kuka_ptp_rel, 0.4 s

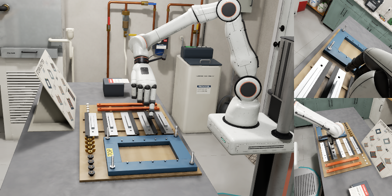R joints 18 15 107 10 90 -149, 509 -21 94, -1 0 -100, 0 100 0, 96, tips 21 -14 176, 22 147 177, 9 62 106, -14 57 94, -30 55 85. Torso joints 475. Base. Camera 796 1361 645, -19 -92 -34, -98 18 5

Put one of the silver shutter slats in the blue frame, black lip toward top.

PTP_REL {A1 -0.14, A2 2.97, A3 0.80, A4 2.26, A5 -3.96, A6 -0.71}
